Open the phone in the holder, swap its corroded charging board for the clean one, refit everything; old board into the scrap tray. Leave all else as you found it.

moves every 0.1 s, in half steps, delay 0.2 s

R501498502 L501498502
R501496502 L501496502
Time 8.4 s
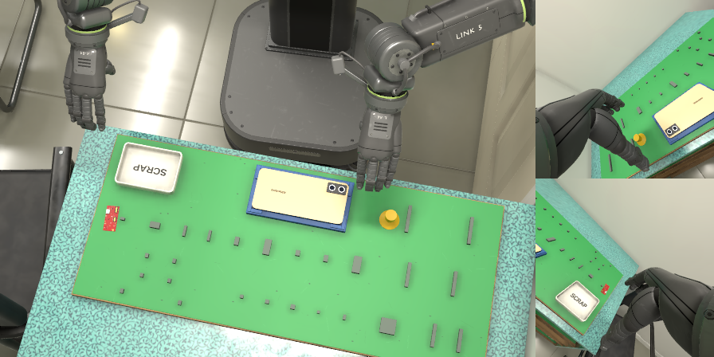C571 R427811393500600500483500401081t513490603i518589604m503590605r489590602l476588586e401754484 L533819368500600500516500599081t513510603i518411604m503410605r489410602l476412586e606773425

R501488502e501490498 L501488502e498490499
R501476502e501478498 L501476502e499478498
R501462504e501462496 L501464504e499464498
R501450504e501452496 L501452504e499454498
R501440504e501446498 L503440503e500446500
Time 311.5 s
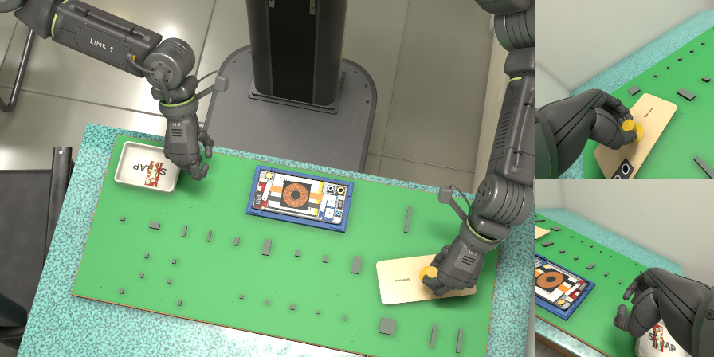C571 R467844376533594492477500403004t515528590i515551591m505537562r492534556l482533550e391792438 L562854328474596509531500595013t513474604i520449605m505449605r492466552l483467546e599799417

Lr499500498l500500498
L499496503
L497474503r500500498l500499498
L490450508
L465442526500506500500
L435450548500512500500t502483494r500499499l500499499
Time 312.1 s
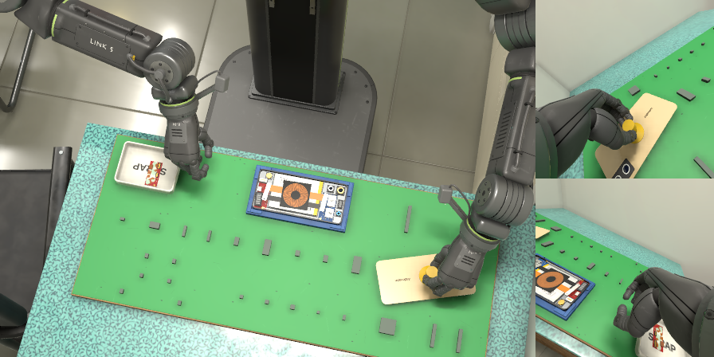C571 R467844376533594492477500403004t515528590i515551591m505537562r492534556l482533550e391792438 L562853328474596509531500595013t513474604i520449605m505449605r492466549l482467544e600799417

L409470564500516500500t502481493i498509497m500509496
L397484573501518502500t502479492i498510497m500510495
L393494574503518501500t502478492m500511495r499499499
L391498575503520501500i498511496m499511495
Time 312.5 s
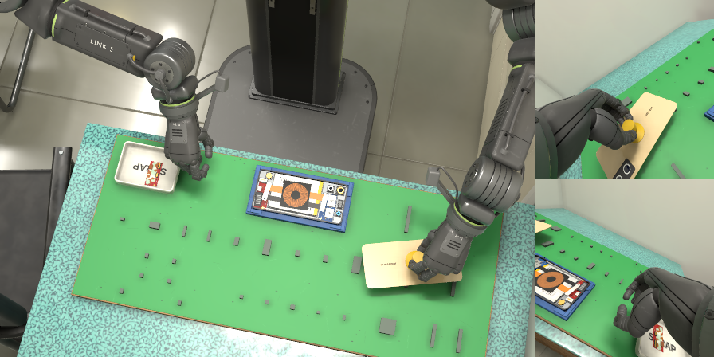C571 R467844376533594492477500403004t515528590i515551591m505537562r492534556l482533550e391792438 L551844335475596510537500593012t513474604i520448605m505449605r492465548l482465543e602798420

L391500575503520501500
L393500574501520502500
L393498574501518502500
L395498573501518502500
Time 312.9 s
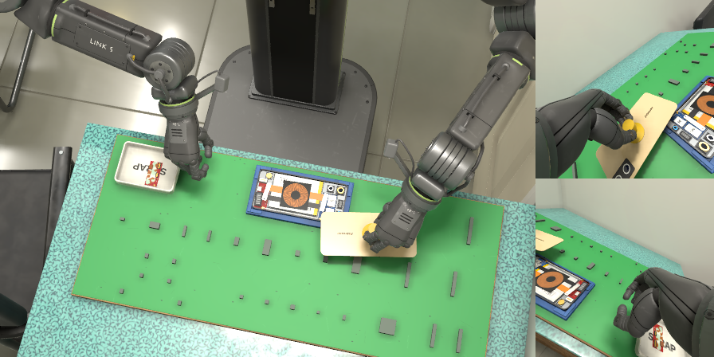C571 R467844376533594492477500403004t515528590i515551591m505537562r492534556l482533550e391792438 L533844347476596514547499588012t513474604i520449605m505449605r491465547l482465543e598802422

L402496569500516500500
L414500560500516500500
L436510545500512500500
L458522531501508502500t502481493i498509497m500510496r500499500
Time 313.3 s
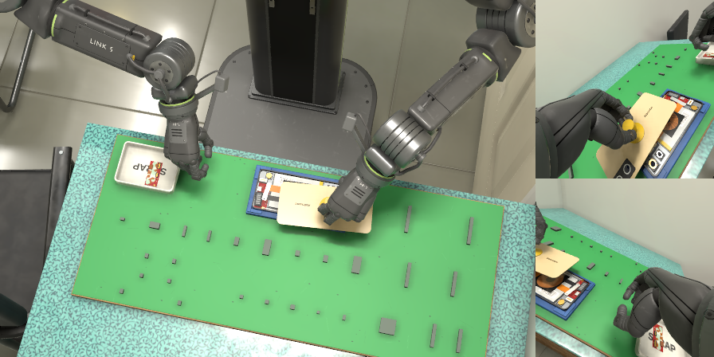C571 R466844376533594492477500403004t515528590i515551591m505537562r492534556l482533550e391792438 L515844359477596516556499583012t513474604i520449605m505450605r491465547l482465543e592808423

L480522516t502483494i498508497m500508496
Lt501485495i498507497
L500504504
Lm500507497
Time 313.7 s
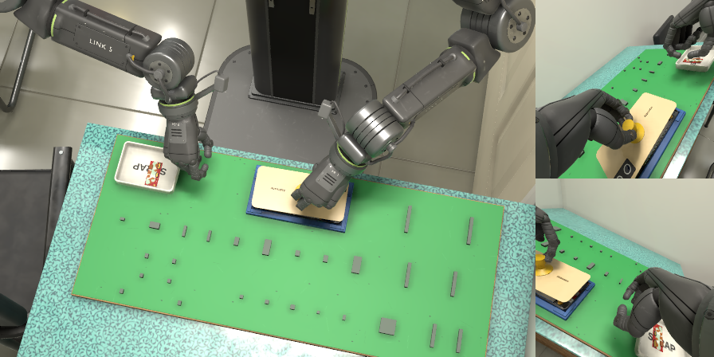C571 R466844376533594492477500403004t515528590i515551591m505537562r492534556l482533550e391792438 L508847364478596518559499580012t513474604i520448605m505450605r491464547l482465543e589810424

hold
hold
hold
hold
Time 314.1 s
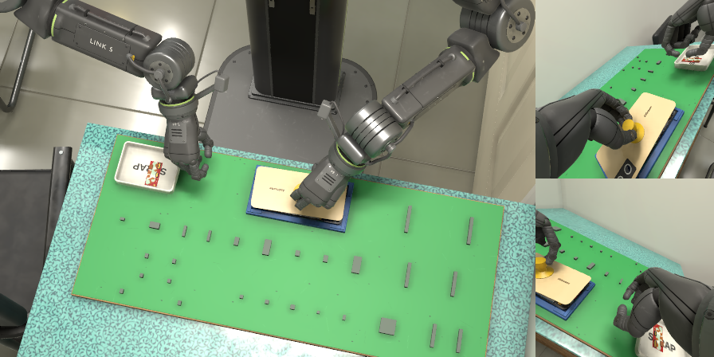C571 R466844376533594492477500403004t515528590i515551591m505537562r492534556l482533550e391792438 L508848364478596518559499580013t513474604i519448605m505449605r491464547l482465543e589810424

L500498500
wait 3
R528504494 L501510504497506497500
R558510485 L504518505493510494500
R593516476 L503518503493510494500
